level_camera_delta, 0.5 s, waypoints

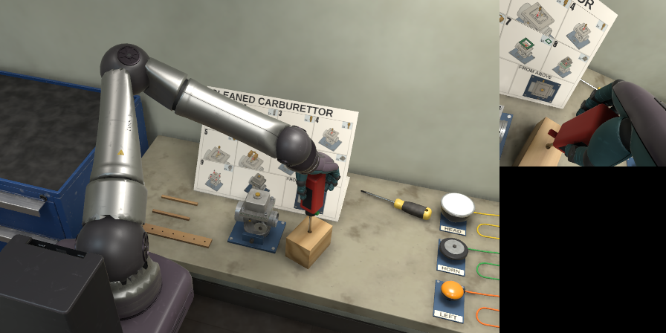R 138 887 951, 0 100 0, 61 0 79, 36, tips 16 20 124, 20 71 125, 4 71 125, -13 71 122, -28 68 109. Base. Camera 1097, 0 65 76, 100 0 0

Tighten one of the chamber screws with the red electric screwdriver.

R431431482500500500485t500533489i500480494m500491497r500495499l500501500 B500500500
